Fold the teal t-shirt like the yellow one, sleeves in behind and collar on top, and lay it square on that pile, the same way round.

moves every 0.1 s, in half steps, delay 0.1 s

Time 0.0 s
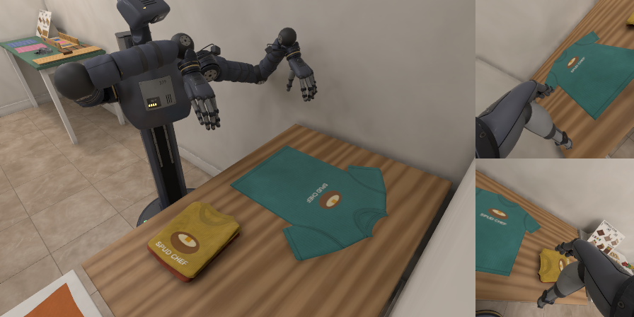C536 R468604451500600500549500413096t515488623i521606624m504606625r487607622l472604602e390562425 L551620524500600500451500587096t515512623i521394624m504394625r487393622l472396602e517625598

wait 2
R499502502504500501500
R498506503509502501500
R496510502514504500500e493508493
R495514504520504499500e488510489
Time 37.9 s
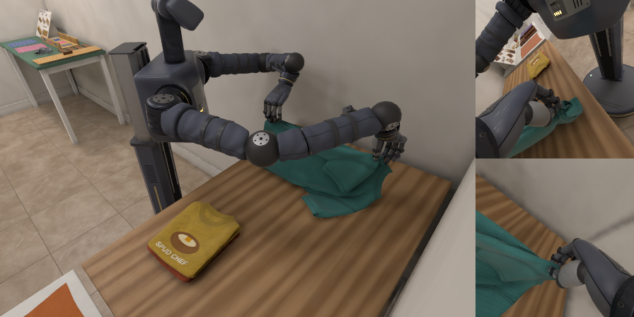C536 R600636431500600501570500572000t518545621i523560626m505559625r488554622l472555609e508602400 L525636503500600500570500571000t514447619i525444625m504440626r487447622l472447609e523608590

R509508511 L508506513
R506506509 L506504509
R504502505 L506504506
R502500504
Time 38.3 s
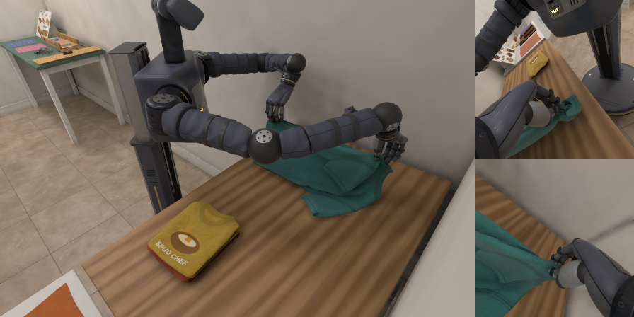C536 R602637433500600500570500572000t518545621i523560626m505559625r488554622l472555609e510602403 L527637506500600500570500572000t514447619i525444625m504440626r487447622l472447609e522609592

R502500501
hold
hold
hold
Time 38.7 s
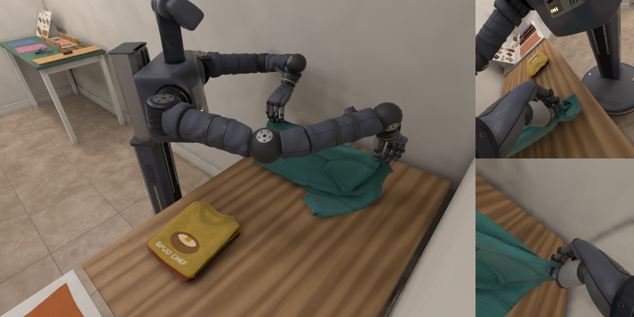C536 R602638433500600500570500572000t518545621i523560626m505559625r488554622l472555609e510602404 L527638506500600500570500572000t514447619i525444625m504440626r487447622l472447609e522609592

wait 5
R501498503 L501500503
R504498505501500498500 L504500505
R506500509502500497500 L508500510
R509500511505500496500 L510500514
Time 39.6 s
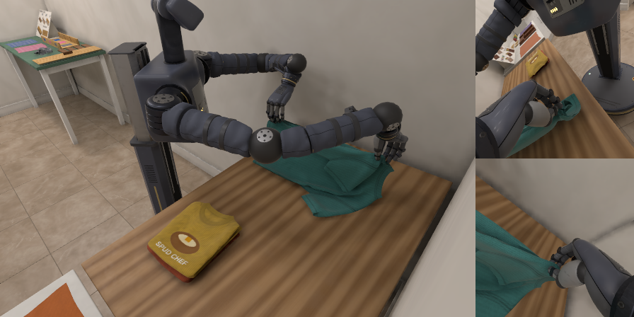C536 R603637434501600501570498572000t518545621i523560626m505559625r488554622l472555609e511602404 L528638507500600500570500571000t514447619i525444625m504440626r487447622l472447609e522609593

R513500516506500494500 L513500516e496492509
R515500517506500494500 L517500518
R517500518507500493500 L518498519
R517500518507500493500 L517498521
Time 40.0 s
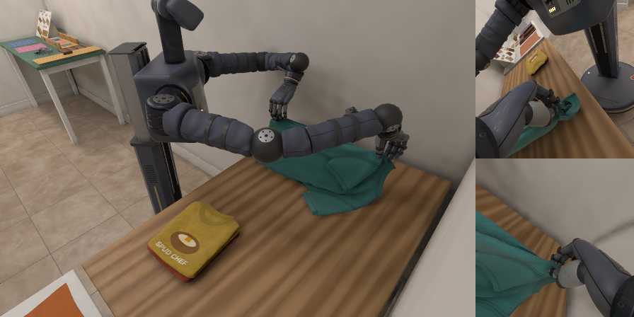C536 R606638437505600506570493571000t518545621i523560626m505559625r488554622l472555609e511603406 L531638510500600500570500572000t514447619i525444625m504440626r487447622l472447609e521609595

R517500518507500493500 L517500521
R515498520507500493500r500499500 L517500521
R515500520507500493500 L517500521
R517500518507502493500 L518500519
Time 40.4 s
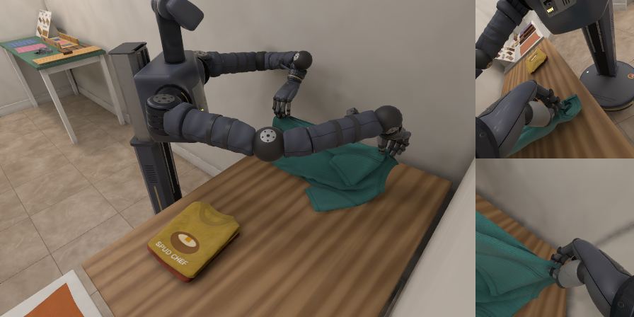C536 R610637442510599511569485571000t518545621i523560626m505559625r488553622l472555609e513605409 L535638515500600500570500571000t514447619i525444625m504440626r487447622l472447609e520608597

R517500518507500493500m500488495 L518500519
R517500518507500493500 L515500520
R513500516506500494500i496475489 L515500517
R510500514503500495500t503531481 L513498513
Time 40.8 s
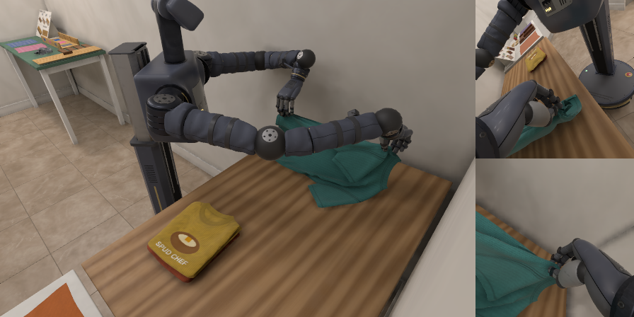C536 R614638446515597516568478570000t518545621i523560626m504558625r488553622l472555609e514606412 L539638519500600500570500572000t514447619i525444625m504440626r487447622l472447609e519608598

R506500509502500497500i496475489 L508498510
R505500503502500497500l500499500 L504500505
L502500501
Rr500499500
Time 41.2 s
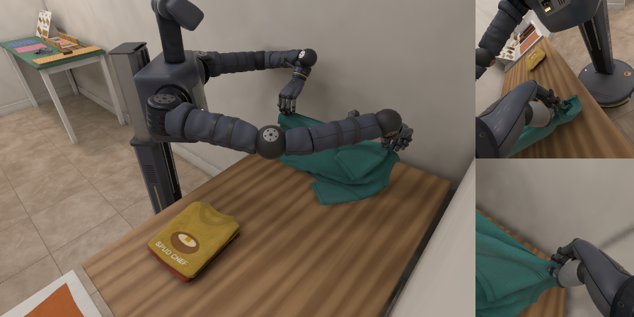C536 R615638448518597518567474569000t519547621i523561626m504557625r488553622l472554609e515606414 L541638521500600500570500572000t514447619i525444625m504440626r487447622l472447609e519608599

Rm501490495
hold
hold
hold
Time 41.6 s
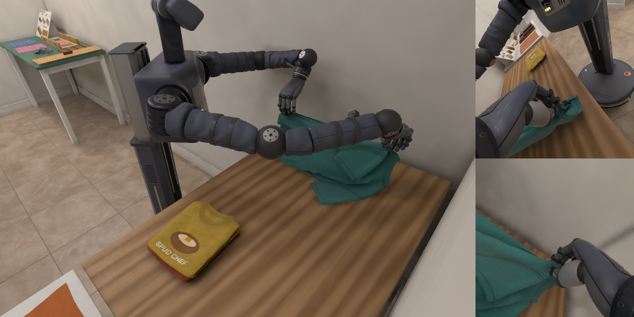C536 R615638448518597518567474569000t519547621i522561626m504557625r488552622l472554609e515607414 L541638521500600500570500572000t514447619i525444625m504440626r487447622l472447609e519608599

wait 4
R498496499 L498498499
R497494498499500502500 L495494497
R494490494 L492488494
R489484491498500503500e496486485 L489484491
R487478487498500503500 L486480488
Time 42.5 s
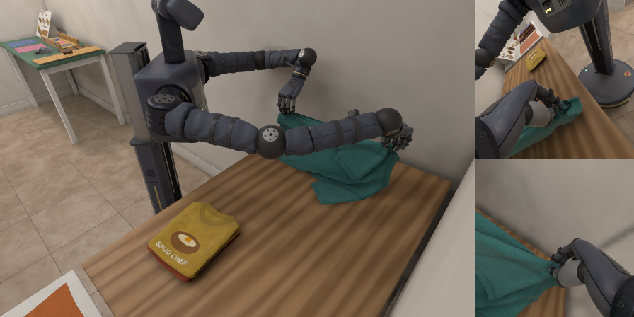C536 R615637447517597518567475570000t519547621i522561626m504557625r488552622l472554609e514606413 L540636520500600500570500571000t514447619i525444625m504440626r487447622l472447609e519608599

R485474483495500504500 L484476484
R483474482495500504500 L482474483
R485474483497500505500 L481474482e505480496
R485474483497500505500 L482474483e505480496
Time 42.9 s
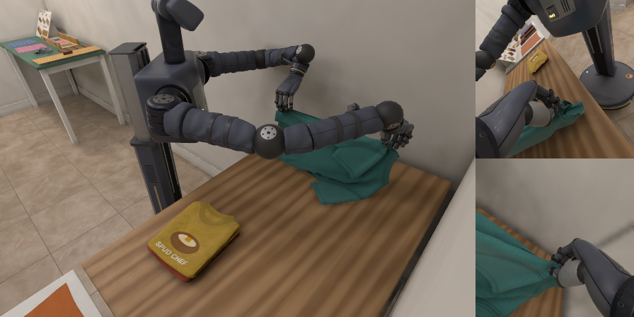C536 R611632444515598515568479570000t519547621i522561626m504556625r488552622l472554609e513603409 L537632517500600500570500571000t514447619i525444625m504440626r487447622l472447609e520606597

R484474484495500504500 L481474485e507490490
R484474484495500504500 L482474483e507490490
R483472482495500504500 L482474483
R483474482497500505500 L482476483
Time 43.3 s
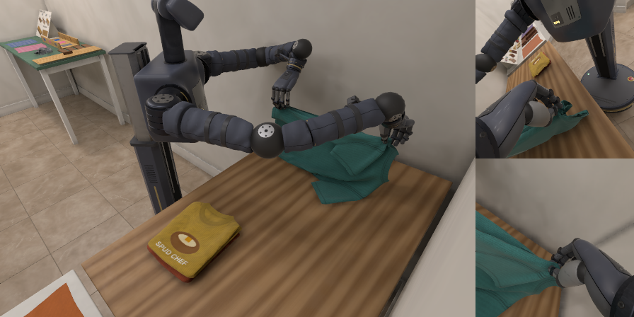C536 R608626440511599512569484571000t519547621i522561626m504556625r488552622l472554609e512599406 L533626513500600500570500571000t514447619i525444625m504440626r487447622l472447609e521603595

R485474483497500505500 L482476483
R485474483495500504500 L482474483
R485474483495500504500 L481474485
R487478487498500503500 L483478486
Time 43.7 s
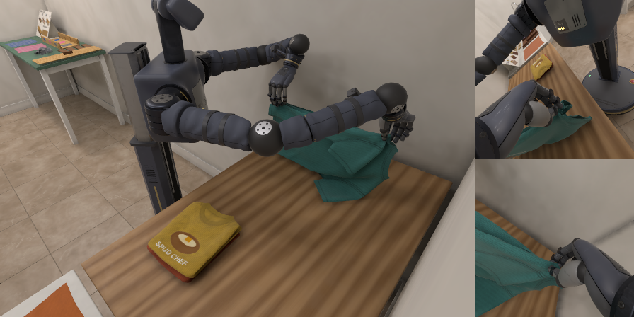C536 R604620436508599508569488571000t519547621i522561626m504556625r488552622l472554609e510596403 L529621510500600500570500571000t514447619i525444625m504440626r487447622l472447609e523600593

R491482489498500503500 L488482489
R493488493 L493488493
R496494495 L495494497
hold
